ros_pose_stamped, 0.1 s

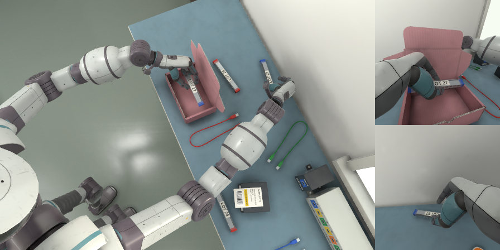R 1053 -223 883, 36 60 -71, 86 -52 0, 25, tips 22 26 153, 22 90 155, 9 54 93. L 769 25 920, -2 -66 -75, -89 35 -29, 10, tips 24 -37 153, 23 -78 155, 9 -56 81. Base. Camera 395 -311 2123, 18 17 -97, 70 -71 1
right_pose: {position: {x: 1.0526, y: -0.2229, z: 0.8834}, orientation: {x: -0.806, y: -0.454, z: -0.330, w: 0.187}}
right_gripper: {position: 0.0252}
right_thumb: {thumb_x: 0.0215, thumb_y: 0.0262, thumb_z: 0.1529}
right_index: {index_x: 0.0223, index_y: 0.0896, index_z: 0.1545}
right_middle: {middle_x: 0.0086, middle_y: 0.0540, middle_z: 0.0930}
left_pose: {position: {x: 0.7688, y: 0.0249, z: 0.9198}, orientation: {x: 0.488, y: -0.798, z: 0.296, w: 0.192}}
left_gripper: {position: 0.0098}
left_thumb: {thumb_x: 0.0240, thumb_y: -0.0367, thumb_z: 0.1533}
left_index: {index_x: 0.0233, index_y: -0.0783, index_z: 0.1549}
left_middle: {middle_x: 0.0088, middle_y: -0.0556, middle_z: 0.0809}
base: {forward: 0.0000, left: 0.0000, turn_left: 0.000}

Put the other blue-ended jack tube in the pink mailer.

right_pose: {position: {x: 1.0646, y: -0.2123, z: 0.8649}, orientation: {x: -0.806, y: -0.454, z: -0.330, w: 0.188}}
right_thumb: {thumb_x: 0.0214, thumb_y: 0.0267, thumb_z: 0.1529}
right_index: {index_x: 0.0222, index_y: 0.0897, index_z: 0.1545}
right_middle: {middle_x: 0.0082, middle_y: 0.0540, middle_z: 0.0935}
left_pose: {position: {x: 0.7730, y: 0.0228, z: 0.8958}, orientation: {x: 0.488, y: -0.798, z: 0.296, w: 0.192}}
left_gripper: {position: 0.0000}
left_thumb: {thumb_x: 0.0242, thumb_y: -0.0408, thumb_z: 0.1524}
left_index: {index_x: 0.0234, index_y: -0.0741, index_z: 0.1538}
left_middle: {middle_x: 0.0088, middle_y: -0.0557, middle_z: 0.0811}
base: {forward: 0.0001, left: 0.0000, turn_left: 0.000}
